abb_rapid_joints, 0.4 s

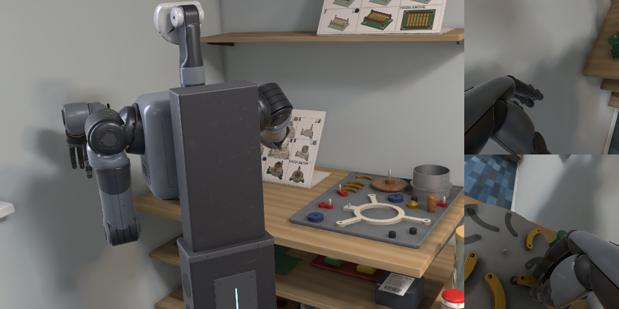R joints 49 31 -28 62 84 -89 -76, 633 -175 876, -1 0 -100, -14 99 1, 7, tips 17 34 124, 24 57 125, 6 57 125, -13 42 57. L joints 8 -2 1 144 -3 -114 -1, 433 259 1027, 0 0 -100, -100 0 0, 96, tips 17 13 122, 29 -106 123, 6 -107 125, -18 -107 121. Torso joints 676. Base. Camera -1263 365 1530, 91 -31 -29, -35 -94 -7
T_ROB_R: MoveAbsJ [48.8,31.5,-27.9,61.7,83.5,-88.8,-76.1], vmax, fine, tool0;
T_ROB_R: g_MoveTo 7.2;
T_ROB_R: Set_thumb [16.7,33.6,124.0];
T_ROB_R: Set_index [24.4,57.4,125.0];
T_ROB_R: Set_middle [5.6,57.0,124.6];
T_ROB_R: Set_ring [-13.5,41.7,56.5];
T_ROB_L: MoveAbsJ [8.1,-2.2,0.7,143.8,-3.1,-114.4,-1.0], vmax, fine, tool0;
T_ROB_L: g_MoveTo 96.0;
T_ROB_L: Set_thumb [16.9,12.7,122.0];
T_ROB_L: Set_index [29.1,-106.0,123.5];
T_ROB_L: Set_middle [5.6,-106.9,124.6];
T_ROB_L: Set_ring [-18.0,-107.0,121.0];
Set_torso [676.2];
Set_base [0.0,0.0,0.0];

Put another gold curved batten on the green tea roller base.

T_ROB_R: MoveAbsJ [48.0,31.6,-28.0,63.2,83.6,-89.1,-76.2], vmax, fine, tool0;
T_ROB_R: g_MoveTo 0.0;
T_ROB_R: Set_thumb [18.5,47.0,119.8];
T_ROB_R: Set_index [23.4,50.5,122.7];
T_ROB_R: Set_middle [5.6,52.2,122.5];
T_ROB_R: Set_ring [-13.3,41.8,56.5];
